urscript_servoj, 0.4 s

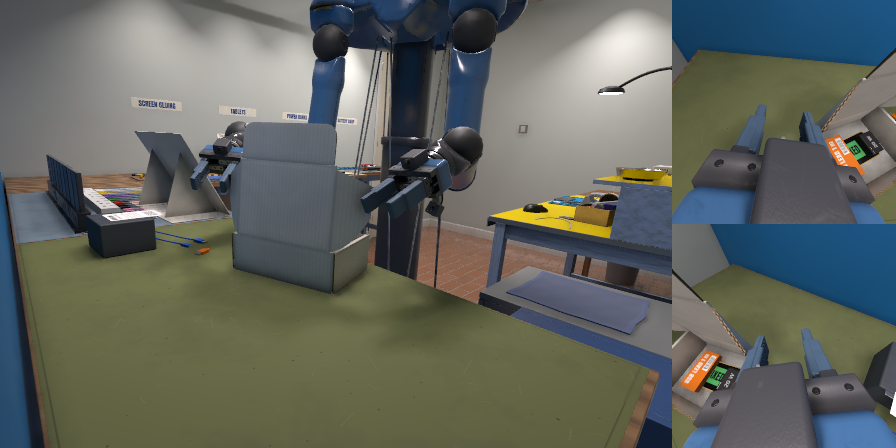R joints 9 3 106 37 -54 -42, 626 -192 170, 83 36 -43, 42 -91 5, 49. L joints 9 4 105 38 -55 -44, 631 189 170, 82 -38 -42, -44 -89 -6, 49. Torso joints 695. Base. Camera 1172 379 272, -87 -44 -23, -46 89 4
servoj([0.1563, 0.0440, 1.8524, 0.6433, -0.9433, -0.7389]) # right
rq_move(121) # right
servoj([0.1568, 0.0633, 1.8294, 0.6682, -0.9539, -0.7672]) # left
rq_move(121) # left
set_torso([0.695])
set_base([0.000, 0.000, 0.0000])

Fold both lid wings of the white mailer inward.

servoj([0.1659, 0.0551, 1.8599, 0.7242, -1.0811, -0.8367]) # right
rq_move(120) # right
servoj([0.1632, 0.0716, 1.8385, 0.7405, -1.0865, -0.8509]) # left
rq_move(120) # left
set_base([0.000, 0.000, -0.0001])
